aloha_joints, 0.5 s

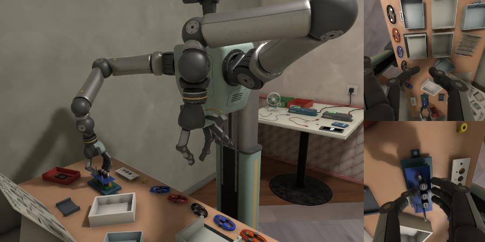R joints 91 47 -118 97 -68 4 -48, 470 -304 79, -15 0 -99, -98 -12 15, 28, tips 0 -24 145, 23 22 146, 0 22 147, -23 22 146. L joints 144 60 -130 127 -82 24 -30, 415 323 345, 1 1 -100, 100 0 1, 18, tips 0 18 145, 23 -103 129, 0 -17 147, -23 -103 129. Torso joints 812. Base. Camera 814 805 645, -57 -76 -30, -79 61 -5
[2.511, 1.043, -2.274, 2.221, -1.429, 0.412, -0.521, 0.14, 0.000, 0.018, 0.145, 0.023, -0.103, 0.129, 0.000, -0.017, 0.147, -0.023, -0.103, 0.129, 1.594, 0.824, -2.062, 1.698, -1.195, 0.066, -0.834, 0.22, 0.000, -0.024, 0.145, 0.023, 0.022, 0.146, 0.000, 0.022, 0.147, -0.023, 0.022, 0.146, 0.812, 0.000, 0.000, 0.000]

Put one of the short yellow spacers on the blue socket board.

[2.514, 1.043, -2.272, 2.222, -1.432, 0.416, -0.521, 0.15, 0.000, 0.019, 0.144, 0.023, -0.102, 0.128, 0.000, -0.018, 0.146, -0.023, -0.102, 0.128, 1.713, 0.878, -2.034, 1.889, -1.282, 0.088, -0.713, 0.23, 0.000, -0.023, 0.144, 0.023, 0.022, 0.146, 0.000, 0.022, 0.147, -0.023, 0.022, 0.146, 0.811, 0.000, 0.000, 0.000]
